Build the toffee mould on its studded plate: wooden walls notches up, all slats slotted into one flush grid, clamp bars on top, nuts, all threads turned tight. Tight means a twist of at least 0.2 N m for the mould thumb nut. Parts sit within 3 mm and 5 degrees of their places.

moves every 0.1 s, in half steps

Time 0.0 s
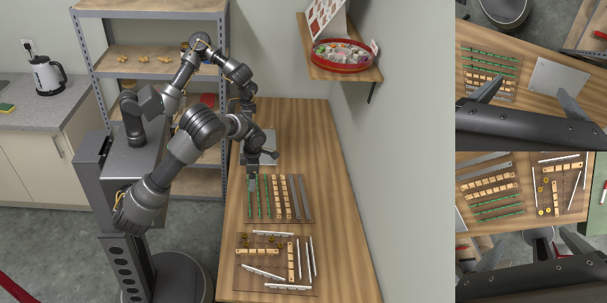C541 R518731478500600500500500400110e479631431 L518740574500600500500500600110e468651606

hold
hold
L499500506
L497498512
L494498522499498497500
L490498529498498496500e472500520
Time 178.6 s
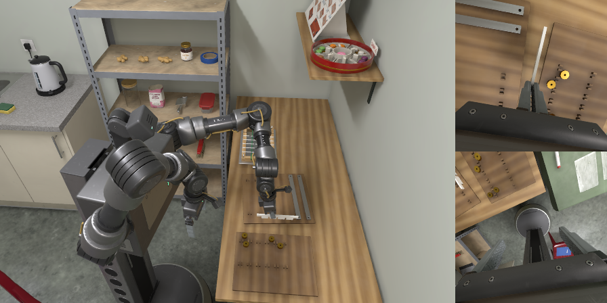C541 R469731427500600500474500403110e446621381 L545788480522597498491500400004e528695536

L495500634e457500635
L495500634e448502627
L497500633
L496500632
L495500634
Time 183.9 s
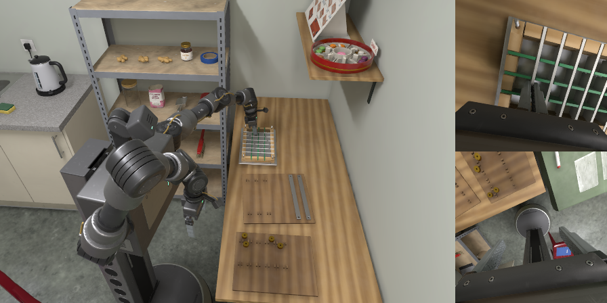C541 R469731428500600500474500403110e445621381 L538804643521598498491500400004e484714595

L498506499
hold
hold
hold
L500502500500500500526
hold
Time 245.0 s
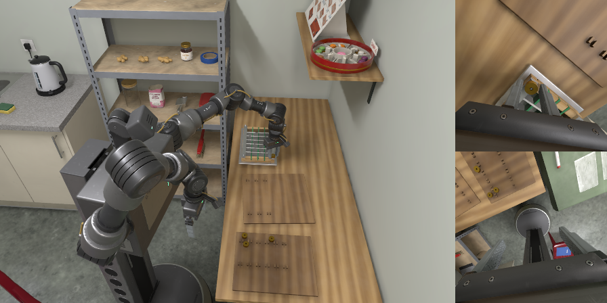C541 R469731427500600500474500403110e445621381 L557798585500600500412500453033e501702583

L497500501500388500500
L500500500500388500500
L500500500500388500500
L500500500500386500500
L500500500500386500500
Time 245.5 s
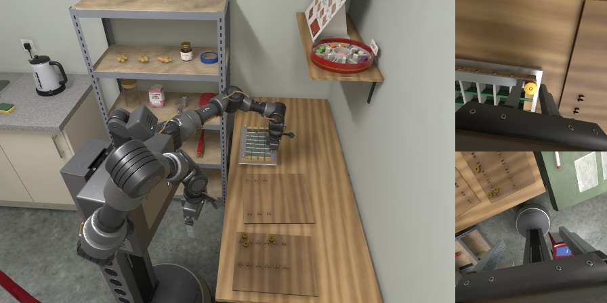C541 R469731427500600500474500403110e445621381 L557799585500600500492500400033e501706584

L498500499500388500500
L498500499500386500500
L500500500500386500500
L500500500500386500500
L500500500500386500500
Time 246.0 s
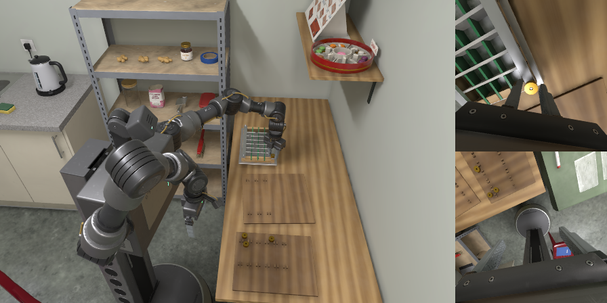C541 R469731427500600500474500403110e445621381 L557799585500600500580500439033e500710584

L501498498500388500500
L500498500500388500500e500500500
L498500499500388500500
L501500498500386500500e501498498
L498500499500386500500
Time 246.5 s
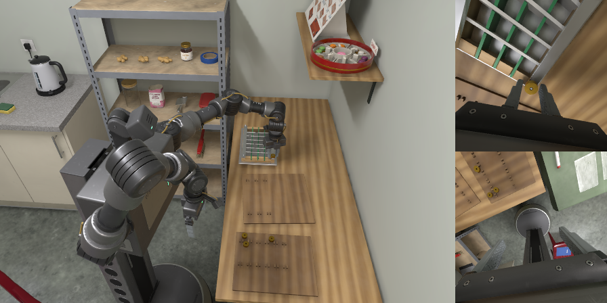C541 R469732427500600500474500403110e446621381 L557799585500600500594500534033e500711584

L501498498500388500500e501494498
L497500501499386502500
L500498500500388500500e503496499
L500500500500388500500
L501498498500386500500e498498499
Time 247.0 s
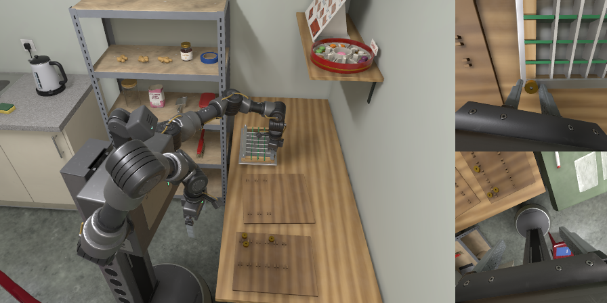C541 R469732427500600500474500403110e445621381 L557799585500600500522500597033e500710584

L500500500500386500500
L500500500500390500500e500502500
L500500500500402500500e500500500
L500498500500422500500
L498498499500454500500e502496501
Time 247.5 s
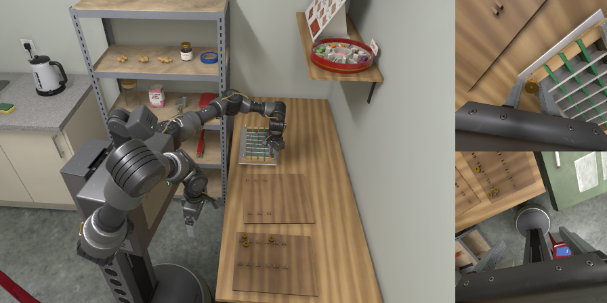C541 R469731427500600500474500403110e446621381 L557799585500600500443500582033e500711584

L498500499
hold
hold
L500500500500516500467
L500500500500534500500
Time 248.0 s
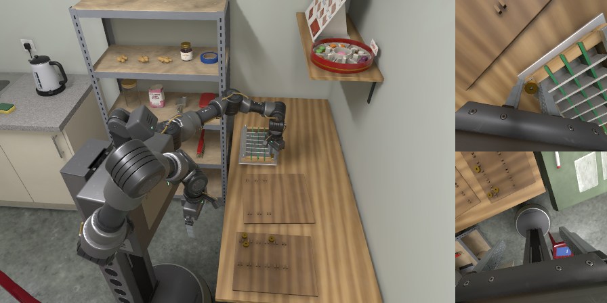C541 R469731427500600500474500403110e445621381 L557799585500600500446500584026e500710584

L500500500500558500500
L500500500500578500500
L500500500500594500500
L500500500500604500500e501486498
L500500500500610500500
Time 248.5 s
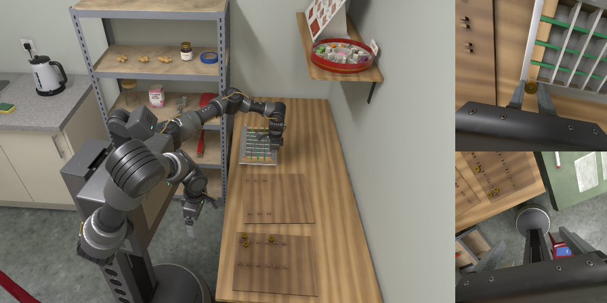C541 R469731427500600500474500403110e445621381 L557799585500600500519500598025e500709584

L501500498500610500500
L501500498500608500500
L500500500500610500500
L500500500500610500500e504484500
L500500500500610500500
